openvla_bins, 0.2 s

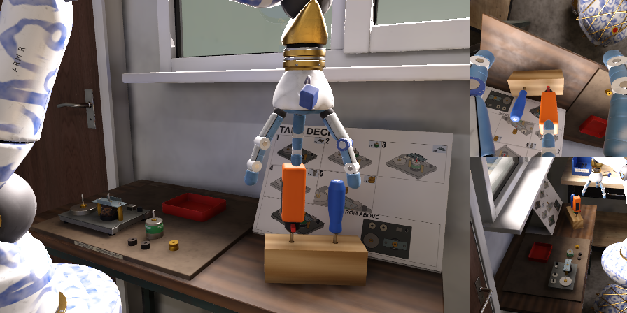R 98 21 537, 0 98 21, -81 -12 57, 142, tips 0 -82 147, 71 41 147, -71 41 147. Base. Camera 377, -1 -98 -20

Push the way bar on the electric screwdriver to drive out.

130 164 131 128 125 127 255 128 128 128 128 128 128 128 128 128 128 128 128
